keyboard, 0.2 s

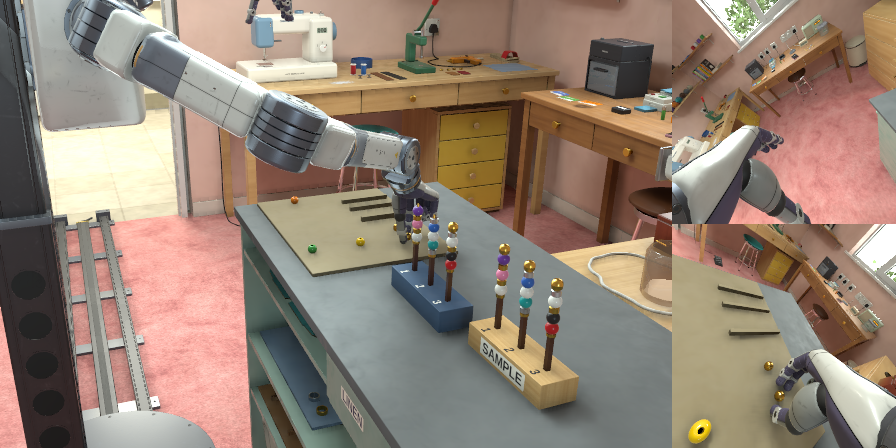R 144 568 1374, 0 100 0, 48 -1 88, 26, tips 14 26 125, 24 67 125, 7 68 125, -10 40 66, -22 39 60. L -164 206 1893, 0 100 0, -79 0 -61, 96, tips 15 12 123, 21 -106 124, 4 -106 125, -13 -107 122, -28 -104 102. Base. Camera 591, 0 37 93, 100 0 0

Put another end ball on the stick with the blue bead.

R> x9 thumb 1 6 0 index 0 -5 -1 middle 0 -4 0
